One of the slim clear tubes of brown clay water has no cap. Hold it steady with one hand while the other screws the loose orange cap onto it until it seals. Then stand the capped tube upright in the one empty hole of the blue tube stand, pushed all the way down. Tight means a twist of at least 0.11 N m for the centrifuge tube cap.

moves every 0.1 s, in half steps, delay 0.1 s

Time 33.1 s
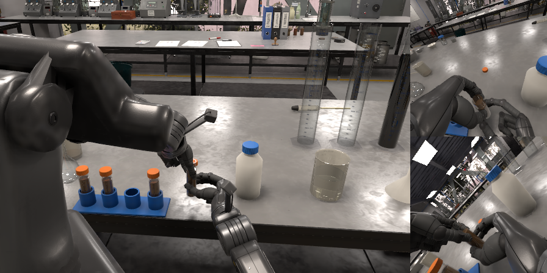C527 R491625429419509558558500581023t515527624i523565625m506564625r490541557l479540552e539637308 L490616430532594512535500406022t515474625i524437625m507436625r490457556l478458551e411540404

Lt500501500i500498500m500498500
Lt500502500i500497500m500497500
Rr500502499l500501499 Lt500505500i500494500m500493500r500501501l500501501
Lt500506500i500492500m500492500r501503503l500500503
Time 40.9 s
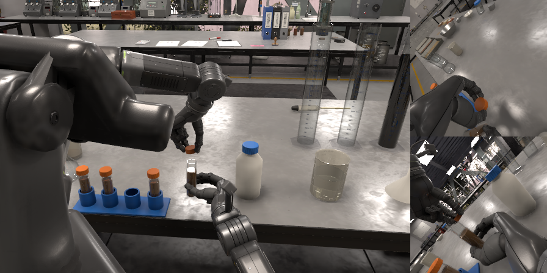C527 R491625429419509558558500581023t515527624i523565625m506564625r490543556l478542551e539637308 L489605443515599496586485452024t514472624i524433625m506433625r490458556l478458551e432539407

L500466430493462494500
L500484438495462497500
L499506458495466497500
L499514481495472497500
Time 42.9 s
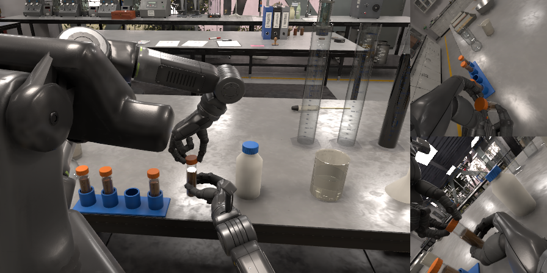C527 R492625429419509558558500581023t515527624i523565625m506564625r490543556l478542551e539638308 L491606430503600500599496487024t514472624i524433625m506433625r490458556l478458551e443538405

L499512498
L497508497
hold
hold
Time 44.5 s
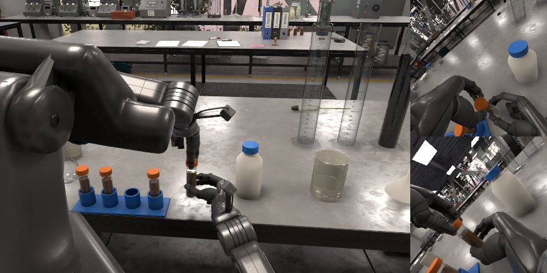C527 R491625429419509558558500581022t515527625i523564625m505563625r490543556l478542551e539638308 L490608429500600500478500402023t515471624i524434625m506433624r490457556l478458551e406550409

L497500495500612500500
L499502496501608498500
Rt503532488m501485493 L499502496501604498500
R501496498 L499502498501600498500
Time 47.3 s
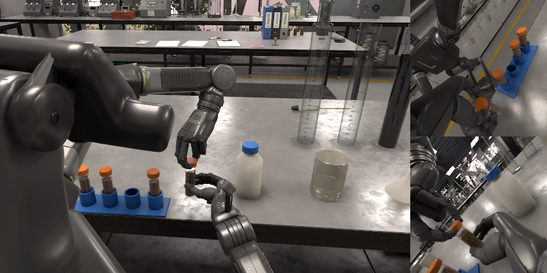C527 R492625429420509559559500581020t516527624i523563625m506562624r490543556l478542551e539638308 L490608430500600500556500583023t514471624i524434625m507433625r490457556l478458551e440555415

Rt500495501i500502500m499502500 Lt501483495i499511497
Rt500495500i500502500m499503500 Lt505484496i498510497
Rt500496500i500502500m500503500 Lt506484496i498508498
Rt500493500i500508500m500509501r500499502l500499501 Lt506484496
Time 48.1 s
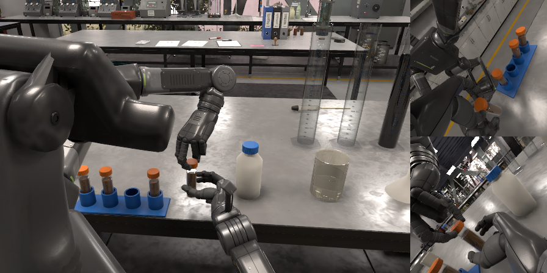C527 R491625429419508558558500581045t515517625i523578625m505576625r490541561l478540555e539638308 L490609430500600500557500582023t512472624i524434625m507433625r490457556l478458551e440555415

Rr500500502l501499504
Rt500501499r500500502 Lt504484495
Rt500501500r500500502
Rr500500502
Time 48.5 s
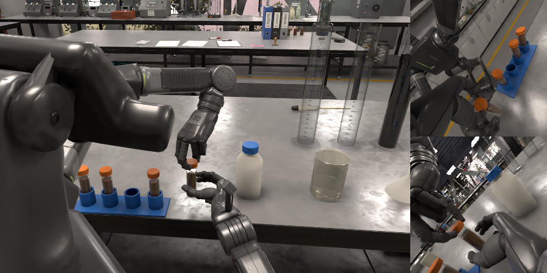C527 R491625429419509558558500581044t515517624i523576625m506576625r490541564l479539559e539637308 L490609430500600500557500582024t513472624i524434625m506433625r490457556l478458551e440555415

hold
Rr500499501
Rr500499501
hold
Lt504484496
L499498496
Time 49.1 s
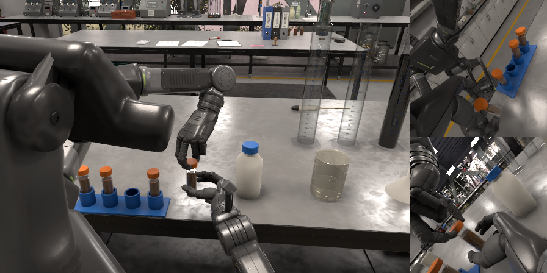C527 R491625429419509558558500581044t515517625i523576625m506576625r490540566l479539559e539638308 L490609430500600500557500582024t514472624i524434625m506433625r490457556l478458551e440555415

hold
hold
hold
R514498487t500495500i500505500m500505500 L501486498500490500500
R527496476t500494500i500506500m500506500e536492482 L499472498500480500500e495486495
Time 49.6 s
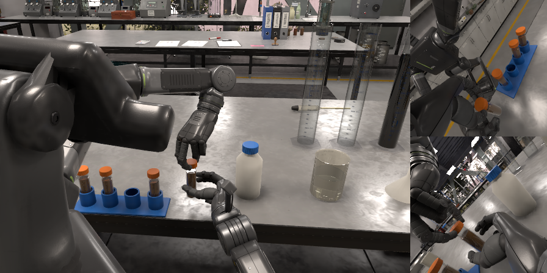C527 R491625429419509558558500581044t515517625i523577625m506576625r490540566l479539559e540638307 L490609430500600500557500582024t515473624i524434625m506434625r490457556l478458551e440555415

R540494465e546490473 L495452503500470500500e493470488
R541490461e545492468 L487440509500466500500e492458481
R536486458e538496466 L468446529500464500500e487458480
R528480456e536498466 L448464548500464500500e486464482
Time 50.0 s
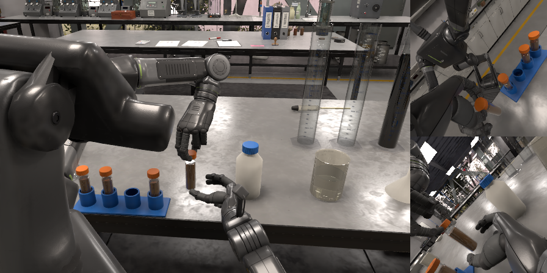C527 R499624423419509558559500581056t515512625i523582625m506582625r490540566l479539559e549637301 L489600432500600500538500592024t515473624i524434625m506434625r490457556l478458551e438547412

R522472454e531498467 L436482564500466500500e488478489
R517470457e528498470 L433492565500466500500e491488494
R514474462e523498475 L427498551502466501500e467502502
R510480470e517498482 L422500531502464501500e434510506
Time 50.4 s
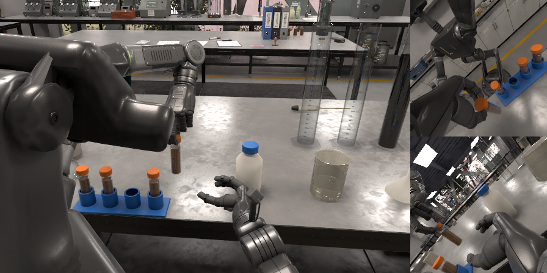C527 R504619414419509558559500581056t515512625i523582625m506582625r490540566l479539559e554637295 L476597444500600499514501599024t515473624i524434625m506434625r490457556l478458551e434544410

R505486481e511498490 L420500491502464501500e392512501
R500492492e504496499 L425496454500464500500e367506486
Re499498502 L432496428500466500500
L437498424500466500500
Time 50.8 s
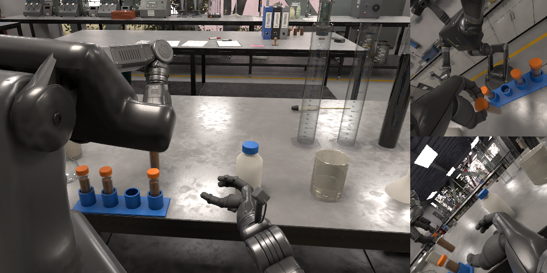C527 R505617412419509558558500581056t515512625i523582625m506582625r490540566l479539559e556636293 L460597442501600500489500599024t515473624i524434625m506434625r490457556l478458551e409546407

L448504431499466502500
L459510444499464502500
L476514467499468502500
L490516483498474499500e462524488
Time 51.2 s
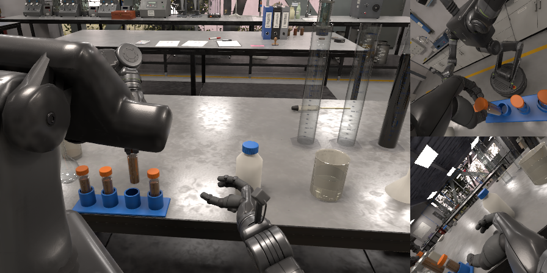C527 R505617412419509558558500581056t515512625i523582625m506582625r490540566l479539559e556636293 L450599429500600501465499594024t515473624i524434625m506434625r490457556l478458551e389553401

L500508494498486499500
L501502496
hold
Lt501484496i498510497m500506498
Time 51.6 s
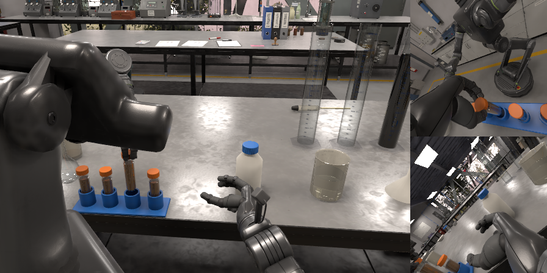C527 R505617412419509558558500581056t515512625i523582625m506582625r490540566l479539559e556636293 L450601428500600500457500590024t515473624i524434625m506434625r490457556l478458551e387554401

hold
hold
hold
L498502499
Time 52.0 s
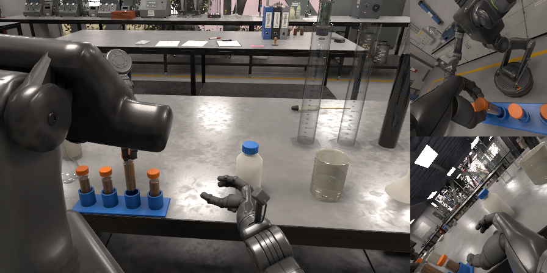C527 R505617412419509558558500581056t515512625i523582625m506582625r490540566l479539559e556636293 L450601428500600500457500590024t514473624i524434625m506434625r490457556l478458551e387554401

L496508501501500498500
L496516501
L499518498
L499524496502500501500
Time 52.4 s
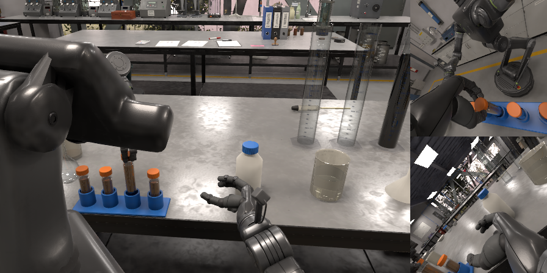C527 R505617412419509558558500581056t515512625i523582625m506582625r490540566l479539559e556637293 L449603429501600500457500590024t514473624i524434625m506434625r490457556l478458551e386557401

L501528496
L501532498
L501530498
L501528498e497512503
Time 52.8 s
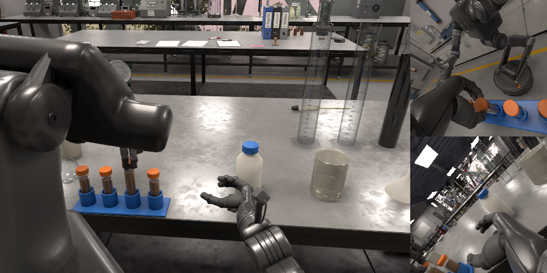C527 R505617412419509558558500581056t515512625i523582625m506582625r490540566l479539559e556637293 L449610429501600501457500590024t514473624i524434625m506434625r490457556l478458551e385560402

L501524498e498508501
L501518496e498508501
L501512496e498510501
L501504498e499506502
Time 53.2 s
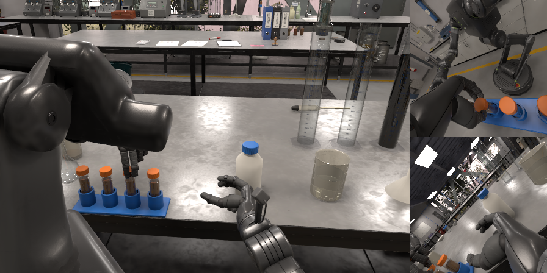C527 R505617412419509558558500581056t515512625i523582625m506582625r490540566l479539559e556636293 L449615429501600501457500590024t514473624i524434625m506434625r490457556l478458551e385562402

Lt503484496e498504499
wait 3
L501502498t501492498i499505498m500503499
Lt499500500i500501500m500501500
Lt500501500i500499500m500499500
Lt500501500i500498500m500498500
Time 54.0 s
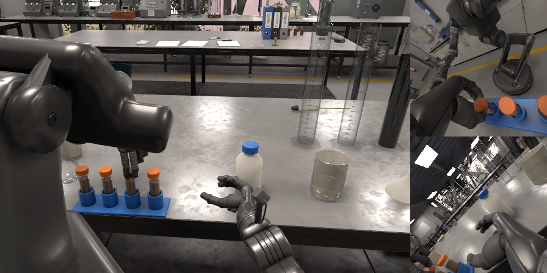C527 R505617412419509558558500581056t515512625i523582625m506582625r490540566l479539559e556637293 L449615429501600501457500590026t514474624i524434625m506433625r490457556l478458551e385562402

Lt500502500i500498500m500497500
Lt500502500i500497500m500497500
Lt501508500i500491500m500491500r500501502l500501503
Li500492500m500493500r500502506
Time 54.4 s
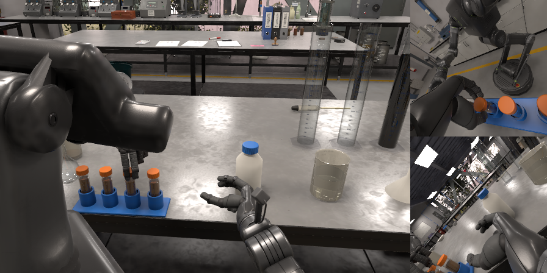C527 R505617412419509558558500581056t515512625i523582625m506582625r490540566l479539559e556637293 L449615429501600501457500590031t514477624i524430625m506430625r490457556l478458551e385562402

Li500495500m500496501l501502506
Lt500502500l500501503
L501488498t500501500i500499500m500499500r500500502
L501472498m500499500r500500502l500500502
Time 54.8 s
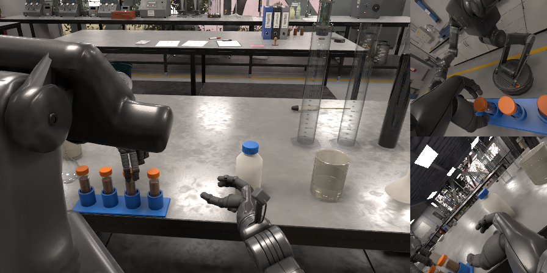C527 R505617412419509558558500581056t515512625i523582625m506582625r490540566l479539559e556637293 L449615429501600501457500590044t515483624i524424625m506424625r490459562l478460556e385562402

L499452496t500504500i500495500m500495500r500500502
L500438494t500507500i500493500m500493500r500500502e503472490
L498432491r500500502l500500502e503468488
L499432487t500504500e504468486
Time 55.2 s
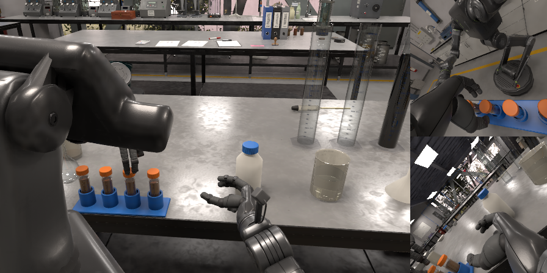C527 R505617412419509558558500581056t515512625i523582625m506582625r490540566l479539559e556636293 L449606428501600501457500590055t515488624i524418625m506418625r490459565l478460558e385557401

L498432485e502472486
L497432481l501501501e500474485
L497440481e498478485
L496454482e499482489
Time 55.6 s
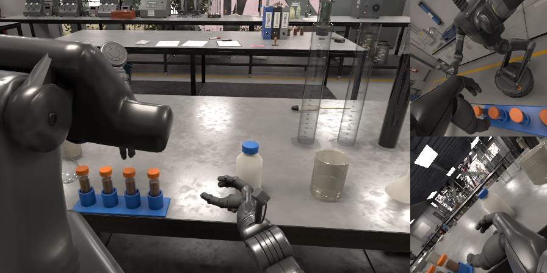C527 R505617412419509558558500581056t515512625i523582625m506582625r490540566l479539559e556637293 L448594426501600501457500590059t515490624i524416625m506416625r490459566l478461559e385553398

L499472489
L500486494
hold
hold
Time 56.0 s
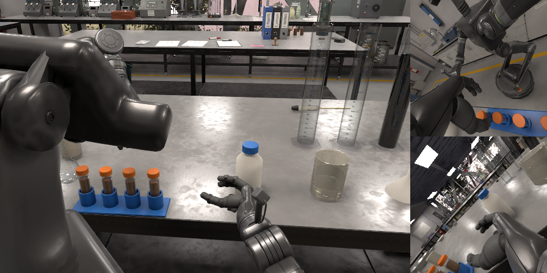C527 R505617412419509558558500581056t515512625i523582625m506582625r490540566l479539559e556636293 L448588424501600501457500590059t515491624i524416625m506416625r490459566l479461560e385550397

hold
hold
hold
hold
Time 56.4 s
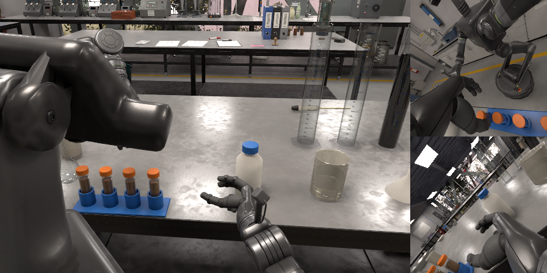C527 R505617412419509558558500581056t515512625i523582625m506582625r490540566l479539559e556636293 L448588424501600501457500590059t515491624i524416625m506416625r490459566l479461560e385550397

hold
hold
hold
hold
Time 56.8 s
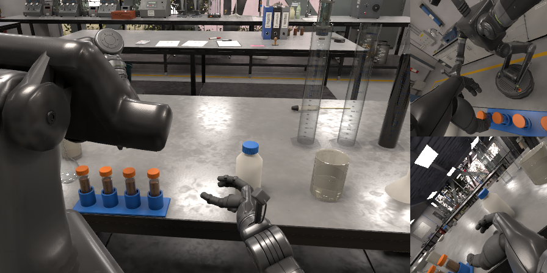C527 R505617412419509558558500581056t515512625i523582625m506582625r490540566l479539559e556636293 L448588424501600501457500590059t515491624i524416625m506416625r490459566l479461560e385550397

done
